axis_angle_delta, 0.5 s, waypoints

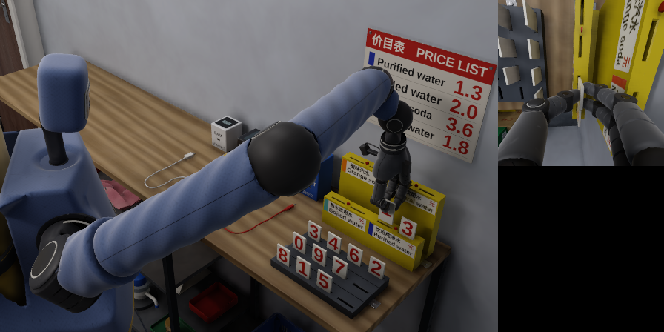R 842 -94 1011, 10 6 -99, 82 56 12, 0, tips 0 -11 176, 15 10 178, -15 10 177. Base. Camera 288 -1150 1884, 15 82 -55, 98 -18 -1

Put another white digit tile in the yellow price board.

position: 0.1 0.0 -1.1; rotation: 0.69 0.48 -0.53 0.9; thumb: 0.0 2.5 -1.3; index: 0.0 -2.1 -1.0; middle: 0.0 -1.9 -0.9
base: 0.0 0.0 0.0
